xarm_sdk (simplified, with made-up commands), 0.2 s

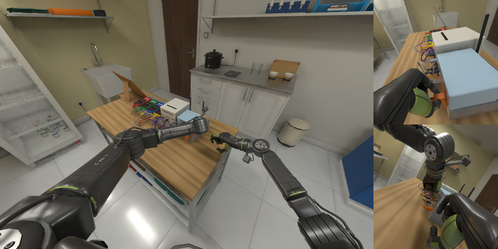R 581 3 108, 9 58 -81, 39 73 56, 17, tips 17 24 106, 17 70 107, 6 43 74, -10 40 66, -21 39 59. L 659 165 110, 47 -8 -88, -20 -98 -2, 1, tips 11 -36 123, 16 -59 126, 6 -45 63, -10 -43 56, -22 -42 51. Base. Head 16 39. Camera 105 25 629, 75 21 -63, 27 -96 0
right.set_servo_cartesian([581.4, 2.8, 108.3, 145.1, -9.2, 158.1])
right.set_gripper_position(154)
right.move_thumb(17.0, 24.4, 106.4)
right.move_index(17.4, 70.1, 107.3)
right.move_middle(6.4, 43.4, 73.8)
right.move_ring(-9.8, 40.3, 65.9)
right.move_little(-21.3, 38.9, 59.5)
left.set_servo_cartesian([659.2, 165.1, 109.9, -178.6, -28.7, -12.3])
left.set_gripper_position(6)
left.move_thumb(11.4, -36.3, 123.3)
left.move_index(15.6, -59.0, 125.7)
left.move_middle(6.4, -44.9, 63.1)
left.move_ring(-9.7, -43.2, 55.7)
left.move_little(-21.8, -42.0, 50.7)
base.move(0.0, 0.0, 0.0)
head.move(15.6, 39.0)

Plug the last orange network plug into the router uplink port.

right.set_servo_cartesian([581.9, 2.5, 108.0, 145.1, -9.3, 158.1])
right.move_thumb(16.9, 23.7, 106.8)
right.move_index(17.0, 70.7, 107.2)
right.move_middle(6.6, 42.8, 73.5)
right.move_ring(-9.9, 40.4, 65.4)
right.move_little(-20.7, 39.2, 59.1)
left.set_servo_cartesian([664.3, 159.1, 110.4, -179.6, -29.1, -11.0])
left.set_gripper_position(3)
left.move_thumb(20.3, -67.6, 109.0)
left.move_index(23.1, -25.9, 108.4)
left.move_middle(6.3, -44.9, 63.4)
left.move_ring(-9.9, -42.5, 55.8)
left.move_little(-21.5, -42.0, 50.6)
base.move(0.1, 0.0, 0.0)
